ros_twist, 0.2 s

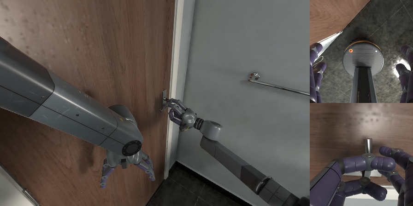R 822 -193 1005, 72 69 1, -7 6 100, 0, tips 22 35 125, 22 45 176, -22 45 176, -22 26 117. L 470 34 992, 0 0 -100, 0 -100 0, 151, tips 22 88 176, 22 -88 176, -22 -88 176, -22 88 176. Camera 138 -14 1540, 81 -13 -57, -16 -99 0

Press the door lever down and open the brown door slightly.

right_twist: {linear: {x: 0.069, y: 0.089, z: 0.002}, angular: {x: 0.00, y: 0.00, z: 0.00}}
right_gripper: {position: 0.000}
right_thumb: {thumb_x: 0.000, thumb_y: 0.000, thumb_z: 0.000}
right_index: {index_x: 0.000, index_y: 0.000, index_z: 0.000}
right_middle: {middle_x: 0.000, middle_y: 0.000, middle_z: 0.000}
right_ring: {ring_x: 0.000, ring_y: 0.000, ring_z: 0.000}
left_twist: {linear: {x: -0.108, y: -0.052, z: 0.001}, angular: {x: 0.00, y: 0.00, z: 0.00}}
left_gripper: {position: 0.151}
left_thumb: {thumb_x: 0.000, thumb_y: 0.000, thumb_z: 0.000}
left_index: {index_x: 0.000, index_y: 0.000, index_z: 0.000}
left_middle: {middle_x: 0.000, middle_y: 0.000, middle_z: 0.000}
left_ring: {ring_x: 0.000, ring_y: 0.000, ring_z: 0.000}
